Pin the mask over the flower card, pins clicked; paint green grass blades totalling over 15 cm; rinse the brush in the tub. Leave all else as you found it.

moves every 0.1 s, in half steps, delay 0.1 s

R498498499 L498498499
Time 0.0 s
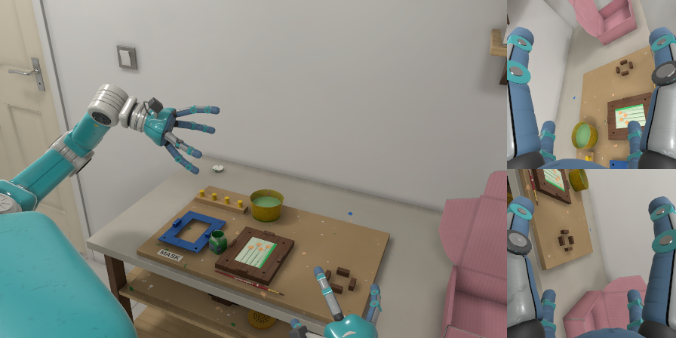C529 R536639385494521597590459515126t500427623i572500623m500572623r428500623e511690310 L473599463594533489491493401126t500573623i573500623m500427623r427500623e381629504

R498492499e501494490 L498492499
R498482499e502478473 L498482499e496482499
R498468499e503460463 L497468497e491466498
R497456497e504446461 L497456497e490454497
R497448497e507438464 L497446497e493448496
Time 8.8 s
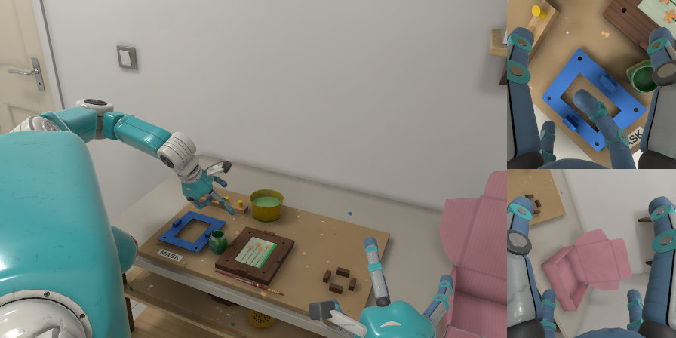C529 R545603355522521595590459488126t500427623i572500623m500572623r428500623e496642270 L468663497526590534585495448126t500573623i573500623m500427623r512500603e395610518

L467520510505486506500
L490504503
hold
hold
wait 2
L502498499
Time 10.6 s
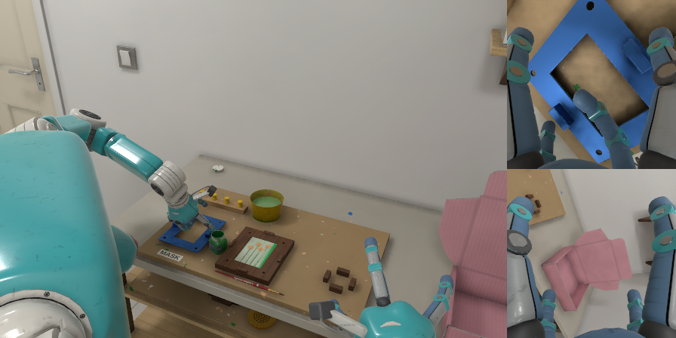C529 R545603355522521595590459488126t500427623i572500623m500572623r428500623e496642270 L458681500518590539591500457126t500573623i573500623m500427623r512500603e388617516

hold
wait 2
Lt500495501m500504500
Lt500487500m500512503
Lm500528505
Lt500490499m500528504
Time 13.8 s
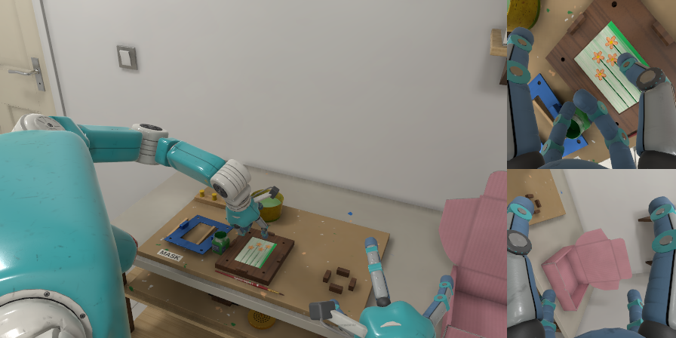C529 R545603355522521595590459488126t500427623i572500623m500572623r428500623e495642270 L498668479518591538591500458064t500542629i573500623m500465628r512500603e433621504

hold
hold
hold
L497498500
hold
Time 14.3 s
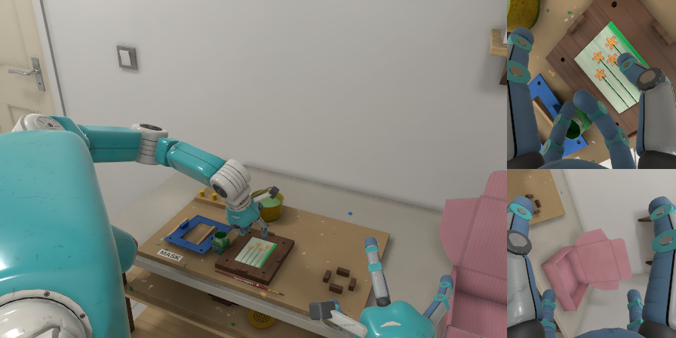C529 R545603355522521595590459488126t500427623i572500623m500572623r428500623e495642270 L498668480518591538591500458064t500542629i573500623m500465628r512500603e432621504

hold
hold
Lt500504494m500485497
Lt500521495m500472498
Lt500527495m500472497
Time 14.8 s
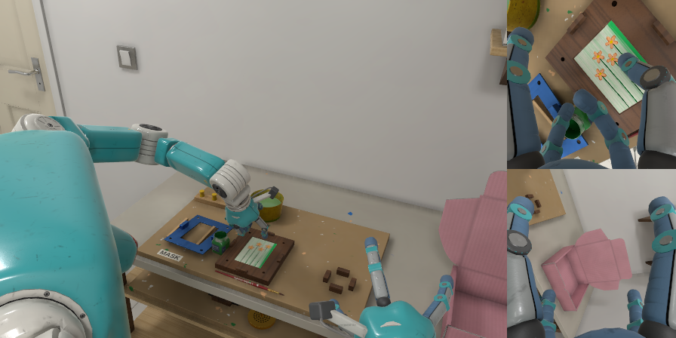C529 R545603355522521595590459488126t500427623i572500623m500572623r428500623e495642270 L497668480518591538591500458073t500545626i573500623m500459627r512500603e432621504

Lt500519498m500480498
Lt500509499m500486497
Lm500490498
hold
Lm500497499
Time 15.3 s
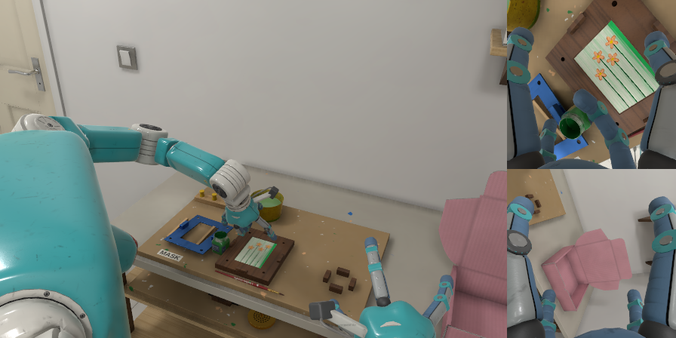C529 R545603355522521595590459488126t500427623i572500623m500572623r428500623e495642270 L497668480518591538591500458126t500569624i573500623m500429624r512500603e432621504

hold
hold
L480496510495502504500
L460496523489502506500
L440496537484502509500
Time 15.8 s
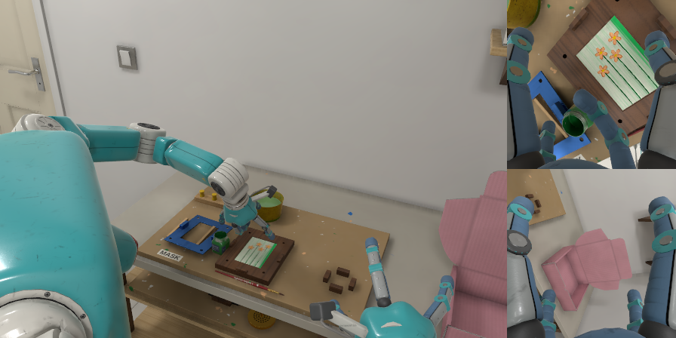C529 R545603355522521595590459488126t500427623i572500623m500572623r428500623e495642270 L495668481517592536590500457126t500569624i573500623m500427623r512500603e431621505

L426498545480504510500
L420498550478504511500
L418498551478504511500
L420496550478504511500
L425496547478504511500
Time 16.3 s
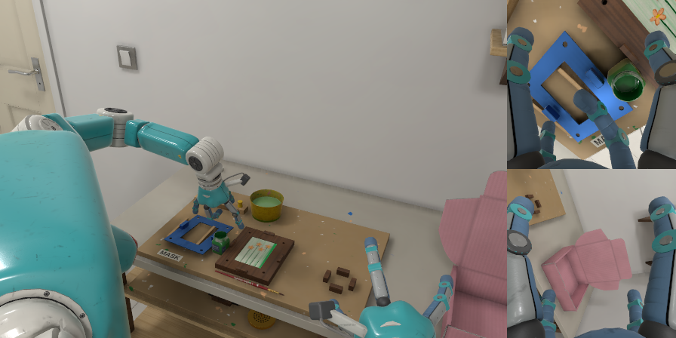C529 R545603355522521595590459488126t500427623i572500623m500572623r428500623e495642270 L475668493509598518589500454126t500569624i573500623m500427623r512500603e409614516

L442498536482502509500
L461500524489500506500
L480500513495500504500
hold
hold
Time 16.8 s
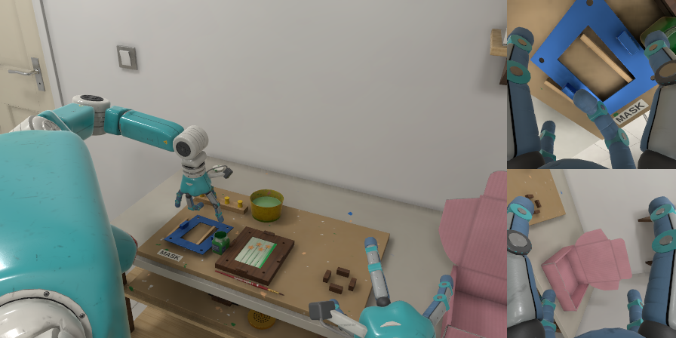C529 R545603355522521595590459488126t500427623i572500623m500572623r428500623e495642270 L463668500503600506588500452126t500569624i573500623m500427623r512500603e394607519

L499498498
L499502498
L500520497
L502540496
L500550497
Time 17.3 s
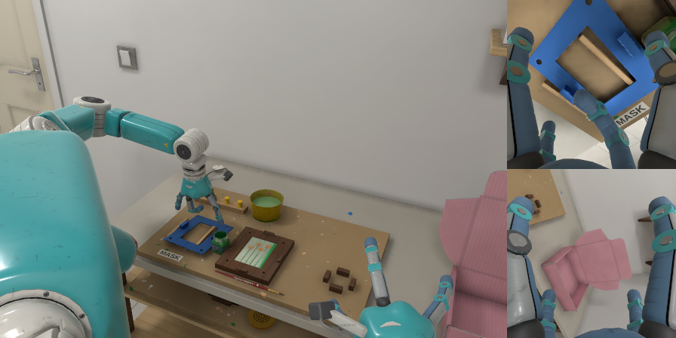C529 R545603355522521595590459488126t500427623i572500623m500572623r428500623e495642270 L463672500503600507588500452126t500569624i573500623m500427623r512500603e394608518

L499550498501502502500
L500538500
L499526498500500500500
L497512500
hold
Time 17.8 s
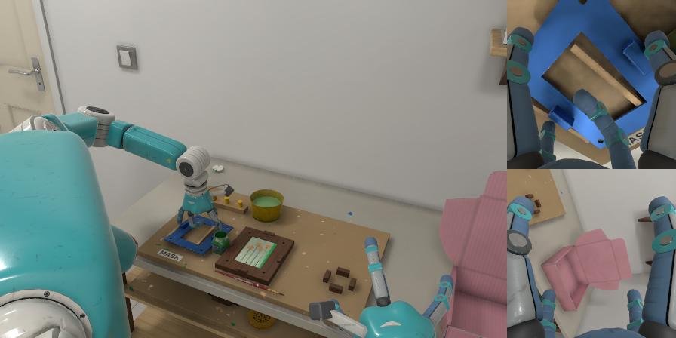C529 R545603355522521595590459488126t500427623i572500623m500572623r428500623e496642270 L463683499502600507588501452126t500569624i573500623m500427623r512500603e395615517

L500498500
hold
Lt500494500m500504500
Lt500490500m500512503
Lt500491499m500527505
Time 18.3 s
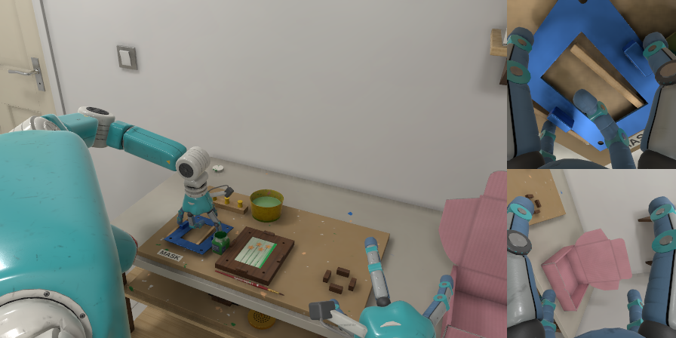C529 R545603355522521595590459488126t500427623i572500623m500572623r428500623e496642270 L463683499503600507588501452123t500566624i573500623m500430624r512500603e395615517

Lt500488498m500528504
Lm500528503
Lt500487501m500528503
Lt500487504
Lt500485506
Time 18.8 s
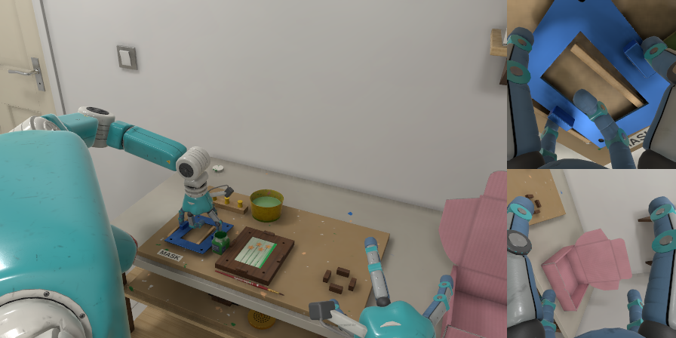C529 R545603355522521595590459488126t500427623i572500623m500572623r428500623e495642270 L463683500502600507588501452115t500565621i573500623m500436625r512500603e395615517

Lt500484507
Lt500482507
hold
hold
hold
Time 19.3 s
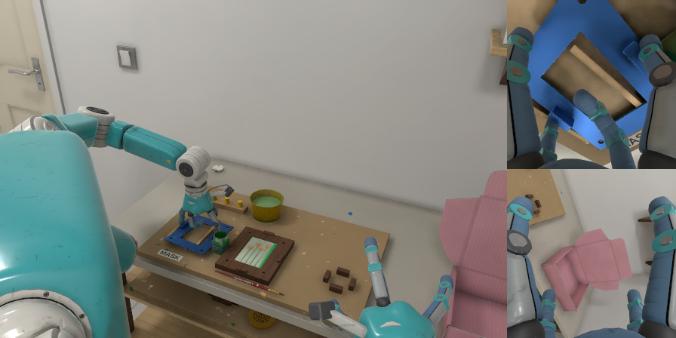C529 R545603355522521595590459488126t500427623i572500623m500572623r428500623e495642270 L464682499503600507588501452116t500565626i573500623m500435625r512500603e395615517

Lt500494499m500511501
Lt500492495m500509500
hold
Lt500492497
Lt500493499
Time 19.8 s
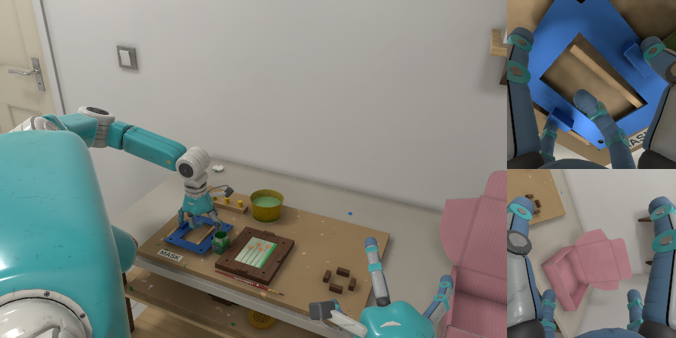C529 R545603355522521595590459488126t500427623i572500623m500572623r428500623e495642270 L463683499503600507588501452116t500564621i573500623m500434624r512500603e395615517

Lm500510501
hold
hold
hold
hold
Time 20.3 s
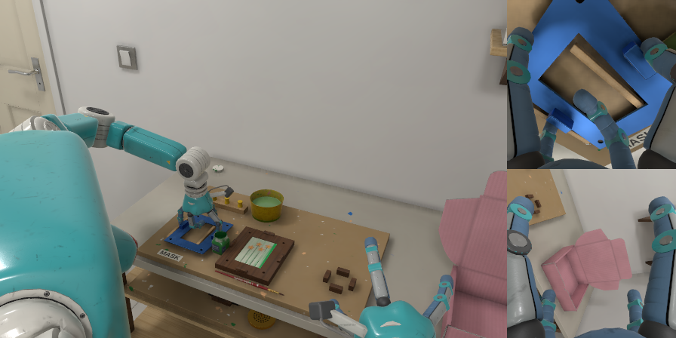C529 R545603355522521595590459488126t500427623i572500623m500572623r428500623e496642270 L463683499503600507588501452116t500563619i573500623m500434623r512500603e395615517

L499486498
L499474498
L498464501502498499500
L494458502505496496500
L492450503506494495500
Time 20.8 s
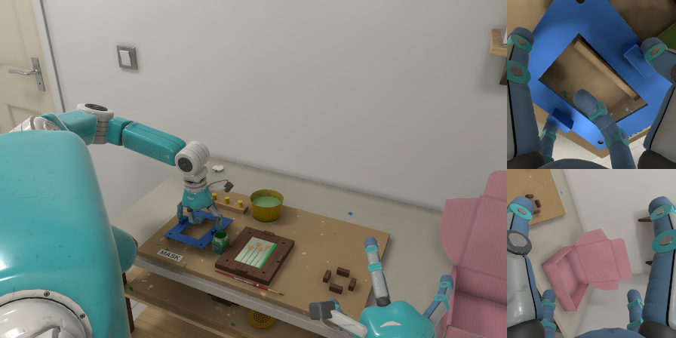C529 R545603355522521595590459488126t500427623i572500623m500572623r428500623e496642270 L463678500503600508588501453116t500563619i573500623m500434623r512500603e395613517

L494444502508494497500
L496446501508494497500
L499456498505496496500
L499476498
L500490500
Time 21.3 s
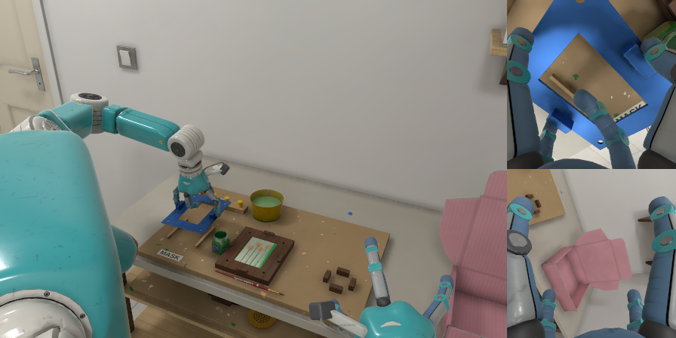C529 R545603355522521595590459488126t500427623i572500623m500572623r428500623e495642270 L462665500506599514590500457116t500563619i573500623m500434623r512500603e393606519

hold
hold
L519496488
L541496474
L561498464
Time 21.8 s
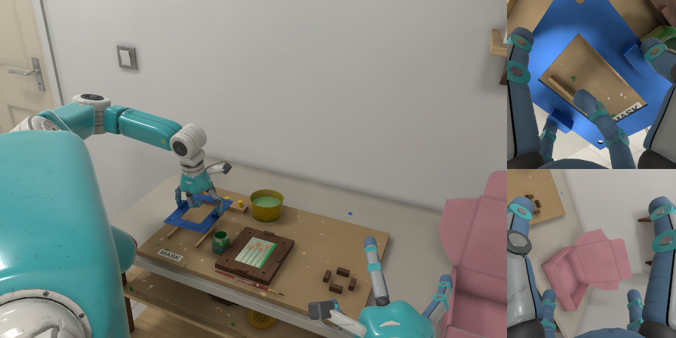C529 R545603355522521595590459488126t500427623i572500623m500572623r428500623e495642270 L465665498506599513590500457116t500563619i573500623m500434623r512500603e394606519

L573498457
L578498454
L578498454
L578502454502500499500
L575506456
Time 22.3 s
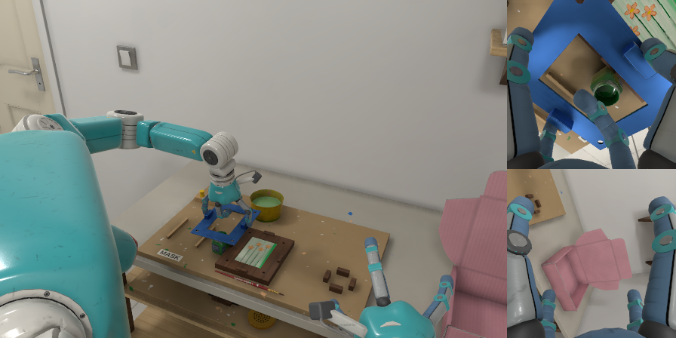C529 R545603355522521595590459488126t500427623i572500623m500572623r428500623e495642270 L485666487506599513590500457116t500563619i573500623m500434623r512500603e416615514

L561506464
L541506474
L520502487
hold
hold
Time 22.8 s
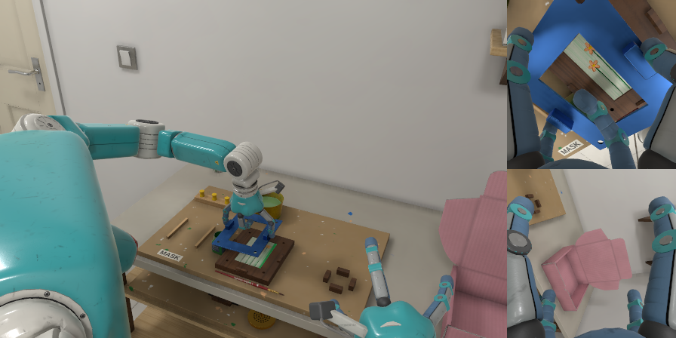C529 R545603355522521595590459488126t500427623i572500623m500572623r428500623e495642270 L498668480506599514590500457116t500563619i573500623m500434623r512500603e431618506

hold
L517506490498500507500
L532516483496500511500
L528530484496500508500
L512540493
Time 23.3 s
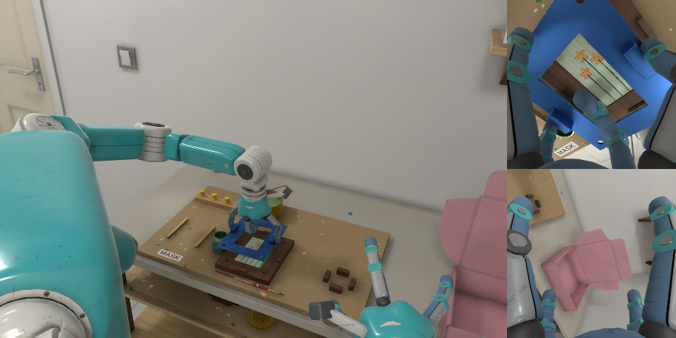C529 R545603355522521595590459488126t500427623i572500623m500572623r428500623e496642270 L502671478501599512590504457116t500563619i573500623m500434623r512500603e436619503

L500540497
L499532498
L499524498
L500516500
L498506501
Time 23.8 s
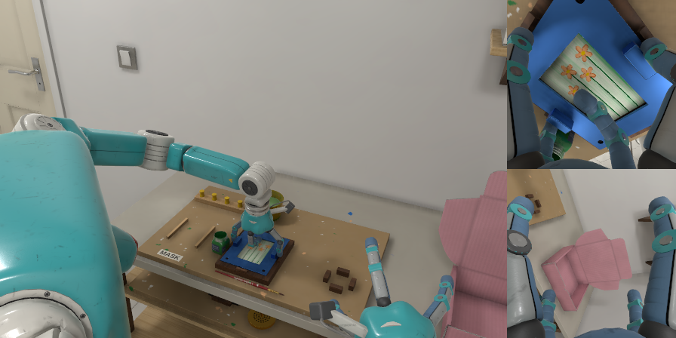C529 R545603355522521595590459488126t500427623i572500623m500572623r428500623e495642270 L503681478501599511590504457116t500563619i573500623m500434623r512500603e437623500

L497502500501500502500
Lm500509501
hold
Lt500508499m500496501
Lt500509500m500499502
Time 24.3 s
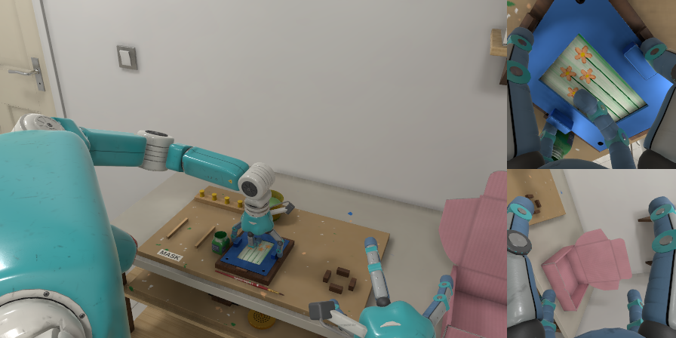C529 R545603355522521595590459488126t500427623i572500623m500572623r428500623e495642270 L503681478501599511590504457118t500564619i573500623m500433622r512500603e437624500

Lt500507501m500502503
Lt500504502m500497501
Lt500503502m500495500
Lt500505501m500494498
Lt500509498m500497498
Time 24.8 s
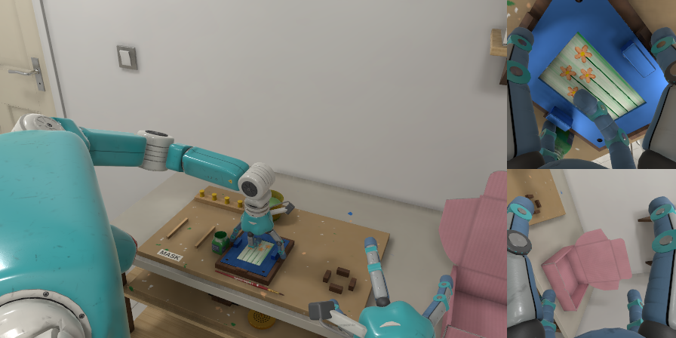C529 R545603355522521595590459488126t500427623i572500623m500572623r428500623e495642270 L503681478501599511590504457126t500575620i573500623m500427624r512500603e437623500

Lt500514493m500498497
Lt500517488m500496496
L498496501t500508494m500498496
Lt500495503m500503501
Lt500487509m500504503
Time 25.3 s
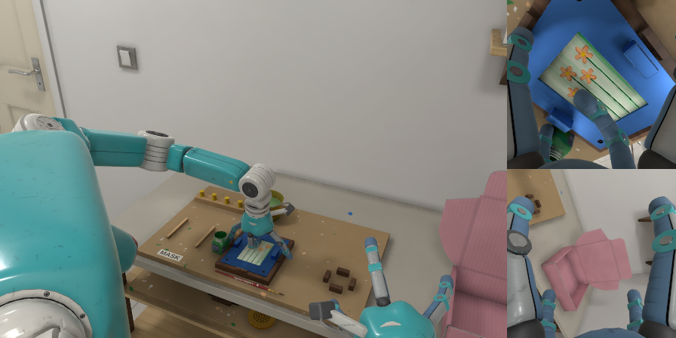C529 R545603355522521595590459488126t500427623i572500623m500572623r428500623e496642270 L503681478500599511590505457126t500590613i573500623m500425620r512500603e437624500

Lt500486509m500504503
L499494498t500484507i496500500m500510502r484500512
L499484498t500475504i488500500m500514501r465500520
L498474501t500487503i488500500m500513500
L497468502t500497501i489500499m500499500
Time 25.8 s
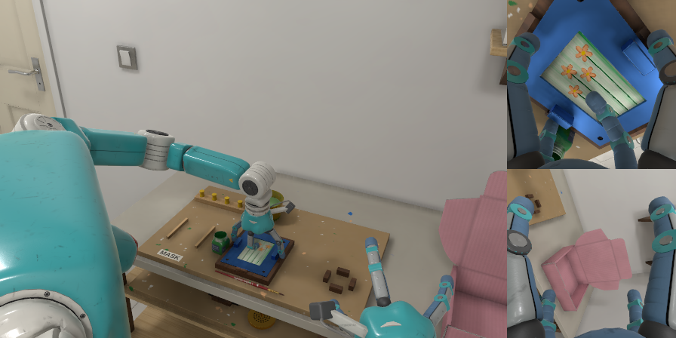C529 R545603355522521595590459488126t500427623i572500623m500572623r428500623e496642270 L503679478500599511590505457117t500566623i564500624m500435623r491500618e437623500

L500464503500498500500i489500500
L497460510500494500500i489500500
L493460518499490498500i488500500
L492460523497486500500i488500500
L494464525497486500500i488500500
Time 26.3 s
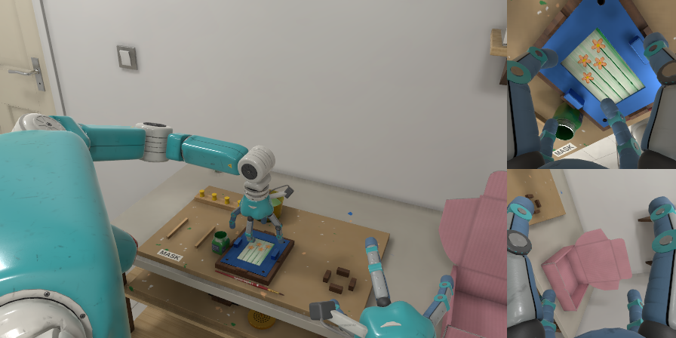C529 R545603355522521595590459488126t500427623i572500623m500572623r428500623e496642270 L502670481500599511593504462121t500568623i548500623m500433623r477500623e436619503

L493474528499484498500i488500500
L491486532499482498500i488500500
L490492533497480500500i488500500
L490494533497480500500i488500500
L490496533500482500500t500470499i477500490m500532502r524500487
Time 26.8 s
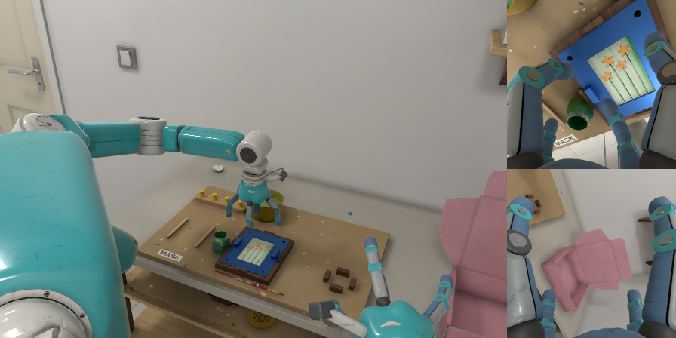C529 R545603355522521595590459488126t500427623i572500623m500572623r428500623e495642270 L500665489499600509597502478121t500568623i530500623m500433623r477500623e433616506

L491496534499482498500t500488500i497500500m500504500r500500499
L491498534499480498500t500487499i501500502m500506499r495500502
L490498533499480498500t500491499i506500504m500505498r488500505
L491498532497482500500t500488499m500508499
L491496532497482500500t500488500m500511500
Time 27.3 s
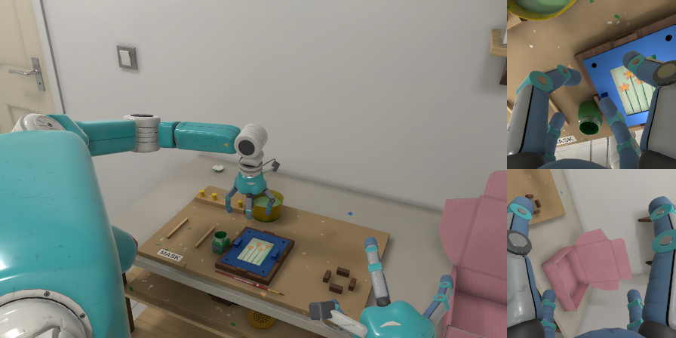C529 R545603355522521595590459488126t500427623i572500623m500572623r428500623e495642270 L498665498499600507600501496082t500544623i523500623m500449624r478500623e429615509

L490496533499482498500t500488500m500512500
L491498534499480498500t500488500m500512500
L490498533499480498500t500488500m500512500
L491498532499482498500t500495500m500512500
L491498534499482498500t500496500m500513500e492504503
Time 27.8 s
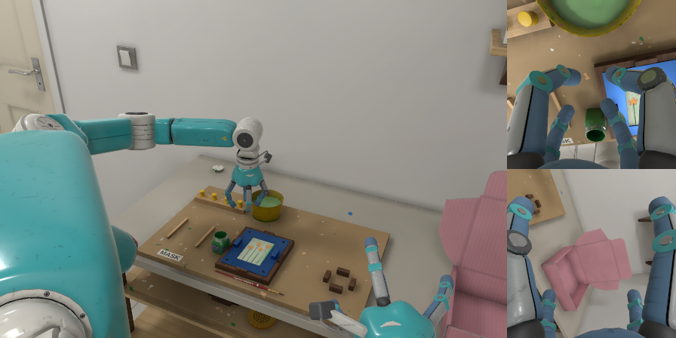C529 R545603355522521595590459488126t500427623i572500623m500572623r428500623e495642270 L496665507499600505599500514047t500526623i523500623m500465624r477500623e425614511

L491496534497482500500t500485494i480500490m500521492r520500491
L490498533497480500500t500471484i463500474m500536477r537500474
L491498532500480500500t500498500i498500500m500504499r502500500
L491498532500482500500t500513506i518500509m500488507r482500508
L490496533499482498500
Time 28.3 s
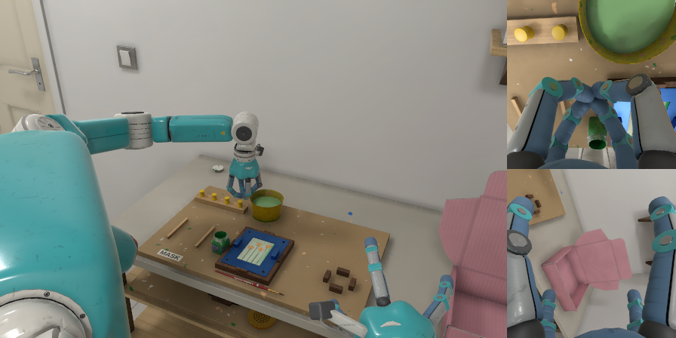C529 R545603355522521595590459488126t500427623i572500623m500572623r428500623e496642270 L493665516498600503595500531011t500512619i508500617m500488617r492500617e423615512

L490498533499482498500m500492504
L490500533499482498500
L493506530499482498500r498500501
L492512529497482500500
L492516526497484500500
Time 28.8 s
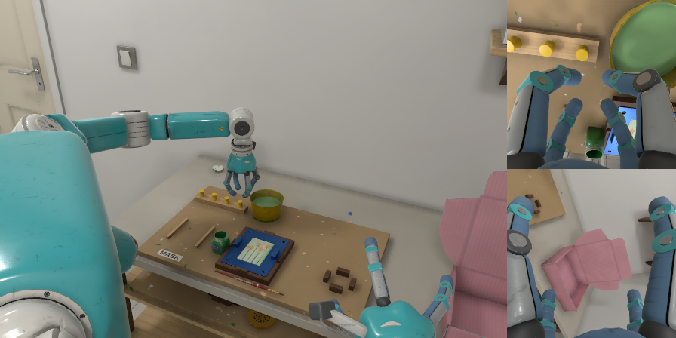C529 R545603355522521595590459488126t500427623i572500623m500572623r428500623e496642270 L491667526499600501588500548033t500523623i523500623m500477623r477500623e421614512

L494518525499486498500
L493520518500490500500
L494520509500494500500
L496522505
L498520504502498499500
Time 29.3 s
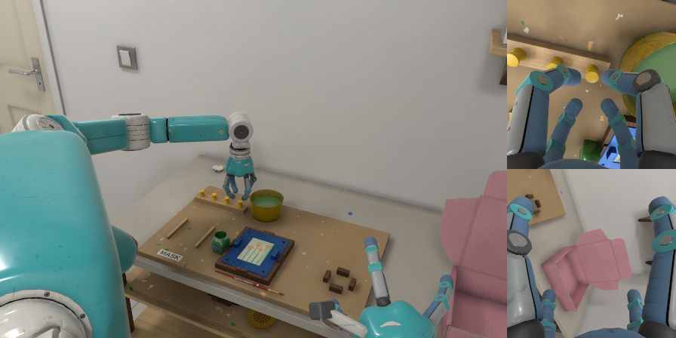C529 R545603355522521595590459488126t500427623i572500623m500572623r428500623e496642270 L490672530499600500583500555033t500523623i523500623m500477623r476500623e421616512

L498510501
L498502501
hold
hold
L500512497t500496500i495500500m500504500r504500500
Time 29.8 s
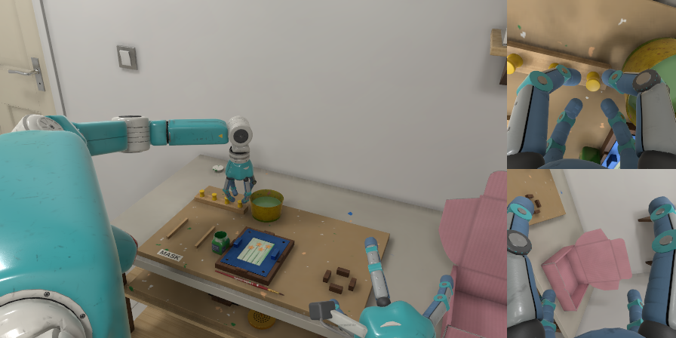C529 R545603355522521595590459488126t500427623i572500623m500572623r428500623e496642270 L490675531500600501583500556033t500523623i523500623m500477623r476500623e421617512

L500526497t500495500m500505500r505500500
L500526500t500495500i494500500m500505500r505500500
L500516500t500495500i494500500m500505500r506500500
L499506498t500495500i494500500m500505500r506500500
Lt500495500i494500500m500505500r506500500
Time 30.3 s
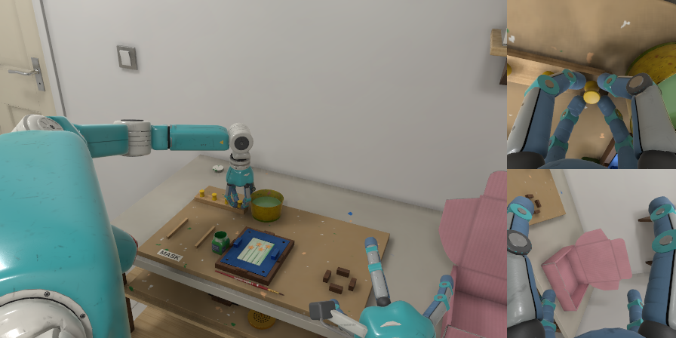C529 R545603355522521595590459488126t500427623i572500623m500572623r428500623e496642270 L490681530500600501583500556018t500516623i515500624m500484623r484500624e421619510

Lt500495500i494500500m500505500r506500500
Lt500495500i494500500m500506500r506500500
Lt500495500i493500500m500506500r506500500
Lt500498498i495500497m500504498r505500497
L500490500t500493495i487500492m500511493r513500492
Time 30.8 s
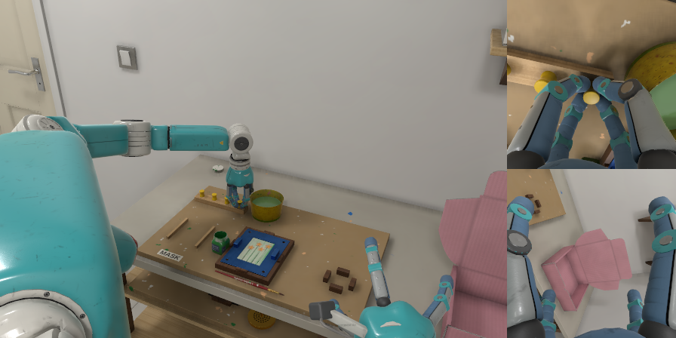C529 R545603355522521595590459488126t500427623i572500623m500572623r428500623e496642270 L490680530500600501583500556010t500511624i511500625m500488625r488500625e421619510

L500478500t500488492i480500487m500518488r519500487
L500460500t500486492i479500486m500519488r521500487
L500448497t500487493
L511434482500502500500r520500488
L524428462498506501500
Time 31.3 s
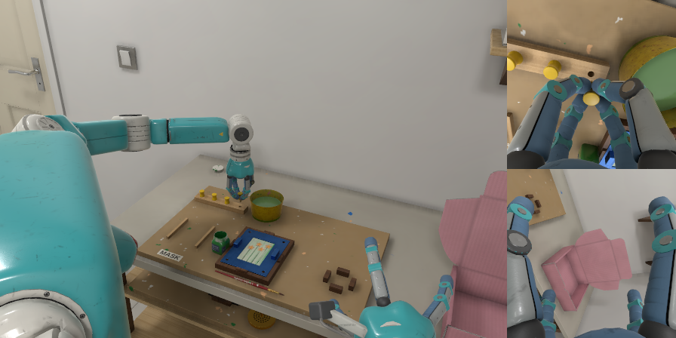C529 R545603355522521595590459488126t500427623i572500623m500572623r428500623e496642270 L491672530500600501583500556007t500510623i510500623m500489623r489500623e421616512

L538446441498510501500
L551474424500512500500
L556492418500512500500
L557496417500514500500e555514466
L556496415500514500500
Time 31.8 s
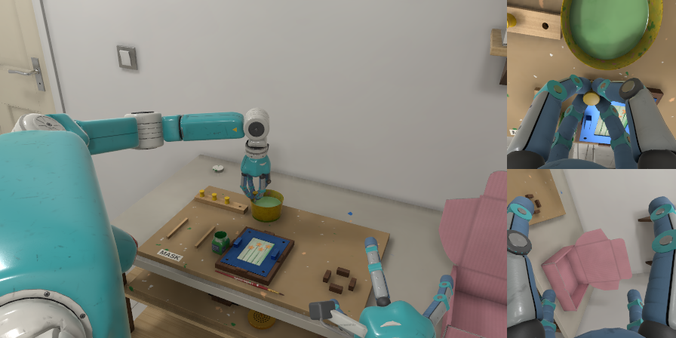C529 R545603355522521595590459488126t500427623i572500623m500572623r428500623e496642270 L503663512499600500588500547007t500510623i510500623m500489623r489500623e430613509

L556498415500514500500
L554502419500514500500
L551510424500512500500
L538528441500510497500
L524544459500506497500
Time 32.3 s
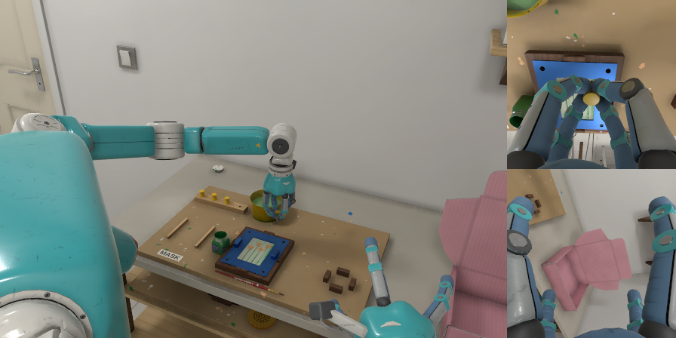C529 R545603355522521595590459488126t500427623i572500623m500572623r428500623e496642270 L518665491499600500593501536007t500510623i510500623m500489623r489500623e446615497

L512548479
L504540492500502500500
L499522498
hold
hold
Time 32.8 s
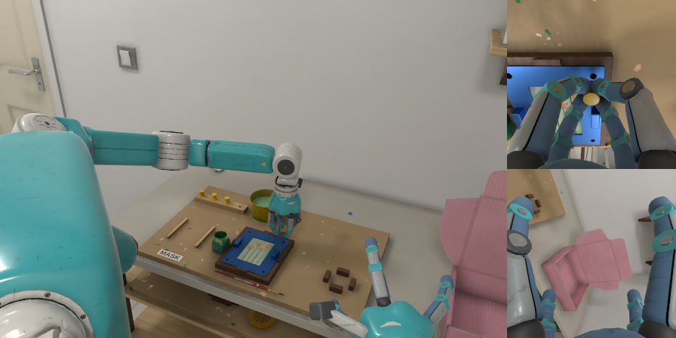C529 R545603355522521595590459488126t500427623i572500623m500572623r428500623e496642270 L521675487500600500594500533007t500510623i510500623m500489623r489500623e449619492

L503502500
L506506501
L503508500
L500510500
L497510500
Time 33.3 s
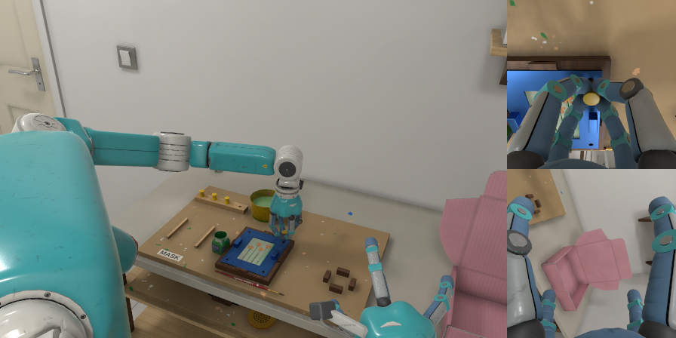C529 R545603355522521595590459488126t500427623i572500623m500572623r428500623e496642270 L521677487500600500594500534007t500510623i510500623m500489623r489500623e450619491

L499510498
L499510498
L497510500
hold
L499504498
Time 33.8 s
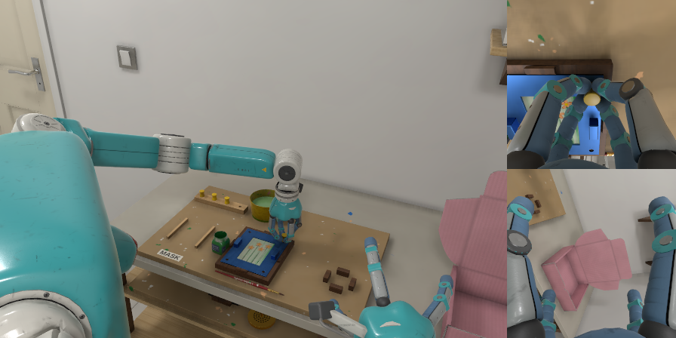C529 R545603355522521595590459488126t500427623i572500623m500572623r428500623e496642270 L521679487500600500594500534007t500510623i510500623m500489623r489500623e450621490

hold
hold
L499510498t500478484i467501472m500531475r533501473
L499514498t500467470i457500449m500542453r543500450
L497520500t500464463i456500439m500543443r544500440
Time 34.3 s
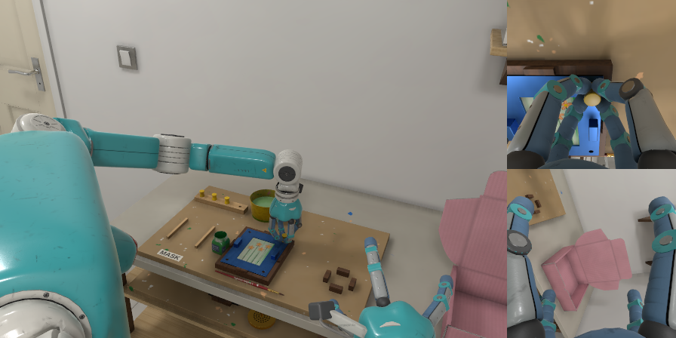C529 R545603355522521595590459488126t500427623i572500623m500572623r428500623e496642270 L521680487500600501594500534006t500510622i509500623m500490622r490500623e450621490

L500526500i456500439m500543442r544500440
L500526500t500466464
hold
L500508500
L500496500
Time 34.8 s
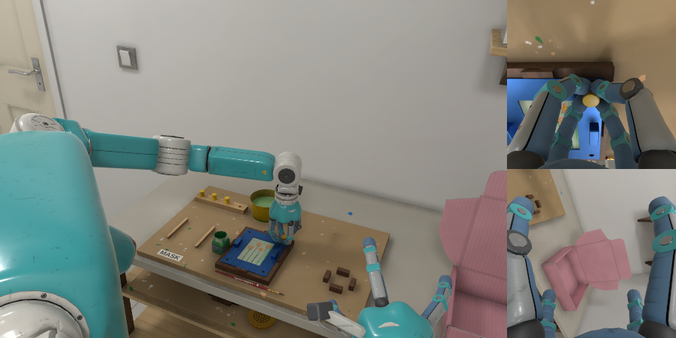C529 R545603355522521595590459488126t500427623i572500623m500572623r428500623e496642270 L521681487500600500594500534005t500509621i509500622m500490622r490500622e450621490

L500494500
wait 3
Lt500471475i460500457m500540459r540500458
Lt500489493i482500489m500518489r518500489
L499494498t500501500i501500500m500499500r499500500
Lt500502500i502500500m500498500r498500500
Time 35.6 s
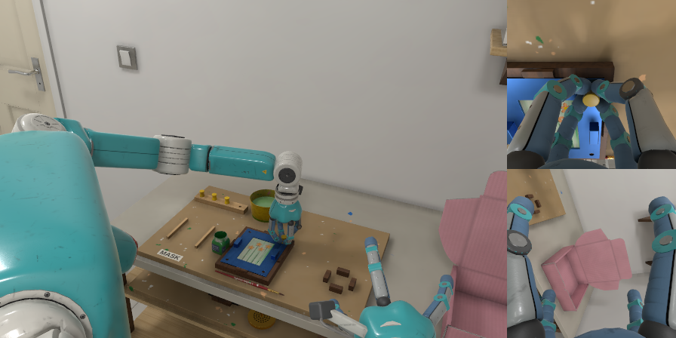C529 R545603355522521595590459488126t500427623i572500623m500572623r428500623e496642270 L521681487500600500594500534006t500509622i509500623m500490622r490500623e450621490

Lt500502500i502500500m500497500r497500500
Lt500503499i503500499m500497499r497500499
L500496500t500511500i512500499m500490500r490500500
Lt500510501i511500500
hold
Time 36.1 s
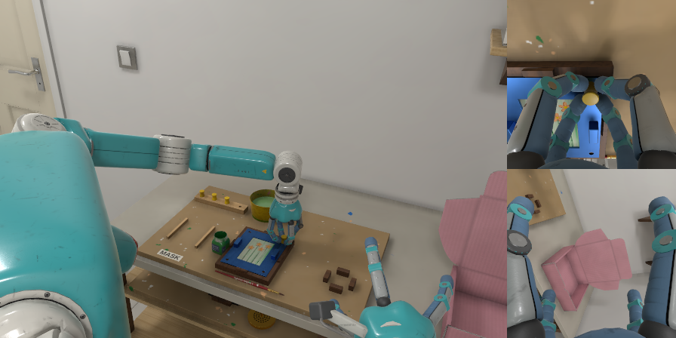C529 R545603355522521595590459488126t500427623i572500623m500572623r428500623e496642270 L521680487500600500594500534018t500516622i515500623m500484622r484500622e450621490

Li503500501
hold
L499496498
L497490500t500501500
L496472501
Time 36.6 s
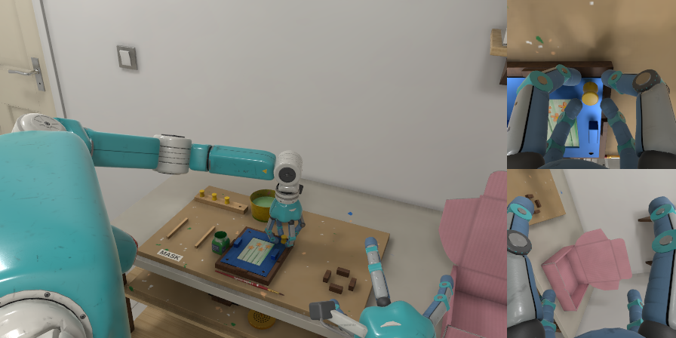C529 R545603355522521595590459488126t500427623i572500623m500572623r428500623e496642270 L522680487500600500594500534032t500522623i523500623m500477623r477500623e450621490

L492454509
L476446528
L457448550
L442466566e444496549
L435486574
